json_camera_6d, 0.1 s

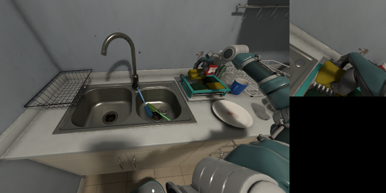R 356 -167 654, -14 59 80, -11 -81 58, 39, tips 14 17 125, 24 70 126, 7 71 126, -10 42 59, -22 41 53. Base. Head -25 44. Camera 1346, 0 -72 -70
{"arm": {"position": [0.356, -0.167, 0.654], "rotation": [-0.984, 0.001, -0.178, -0.106, -0.808, 0.580], "gripper": 0.039, "thumb": [0.014, 0.017, 0.125], "index": [0.024, 0.070, 0.126], "middle": [0.007, 0.071, 0.126], "ring": [-0.010, 0.042, 0.059], "little": [-0.022, 0.041, 0.053]}, "base": [0.000, 0.000, 0.000], "head": [-0.437, 0.767]}

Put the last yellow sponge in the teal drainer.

{"arm": {"position": [0.356, -0.150, 0.674], "rotation": [-0.983, -0.006, -0.185, -0.104, -0.808, 0.580], "gripper": 0.026, "thumb": [0.015, 0.024, 0.125], "index": [0.024, 0.067, 0.126], "middle": [0.007, 0.067, 0.125], "ring": [-0.010, 0.041, 0.062], "little": [-0.021, 0.040, 0.056]}, "base": [0.000, 0.000, 0.000], "head": [-0.437, 0.767]}
